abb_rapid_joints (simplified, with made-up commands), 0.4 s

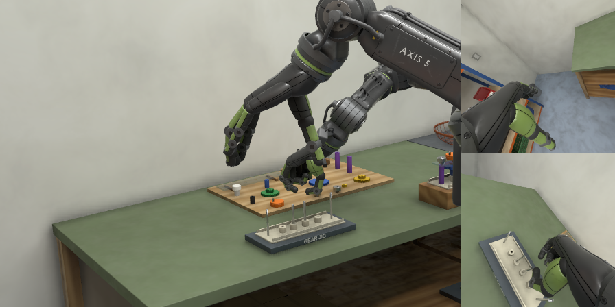R joints 86 47 -101 126 41 -82 98, 453 -161 945, 3 2 -100, 98 -20 3, 9, tips 18 30 107, 17 65 108, 6 43 74, -10 40 66, -21 40 58. L joints 60 112 -27 110 109 -81 9, 313 476 1224, 0 0 -100, -100 0 0, 96, tips 15 12 123, 21 -106 124, 4 -106 125, -13 -107 122, -28 -104 102. Torso joints 448. Base. Camera 6 1472 1517, 34 -90 -26, -94 -34 -6
T_ROB_R: MoveAbsJ [86.5,47.4,-100.9,126.0,40.8,-82.2,97.5], v10, fine, tool0;
T_ROB_R: g_MoveTo 9.4;
T_ROB_R: Set_thumb [17.9,29.7,106.6];
T_ROB_R: Set_index [17.4,64.9,108.0];
T_ROB_R: Set_middle [6.2,43.3,74.2];
T_ROB_R: Set_ring [-10.1,40.2,65.6];
T_ROB_R: Set_little [-21.4,39.8,58.5];
T_ROB_L: MoveAbsJ [60.1,112.4,-27.3,110.1,108.6,-80.9,9.1], v10, fine, tool0;
T_ROB_L: g_MoveTo 96.0;
T_ROB_L: Set_thumb [15.0,12.0,123.1];
T_ROB_L: Set_index [21.1,-105.6,124.2];
T_ROB_L: Set_middle [4.0,-106.2,125.3];
T_ROB_L: Set_ring [-12.6,-106.9,121.5];
T_ROB_L: Set_little [-28.2,-104.4,102.2];
Set_torso [448.0];
Set_base [0.0,0.0,0.0];

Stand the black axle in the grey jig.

T_ROB_R: MoveAbsJ [90.0,53.0,-97.3,118.1,47.6,-78.2,87.5], v200, fine, tool0;
T_ROB_R: g_MoveTo 9.5;
T_ROB_R: Set_thumb [17.9,29.6,106.6];
T_ROB_R: Set_index [18.0,65.3,108.1];
T_ROB_R: Set_middle [6.7,43.8,74.1];
T_ROB_R: Set_ring [-10.1,40.2,65.8];
T_ROB_R: Set_little [-21.4,38.8,59.5];
T_ROB_L: MoveAbsJ [60.0,112.3,-27.0,110.1,108.6,-81.0,9.2], v10, fine, tool0;
Set_base [0.0,-0.1,0.0];
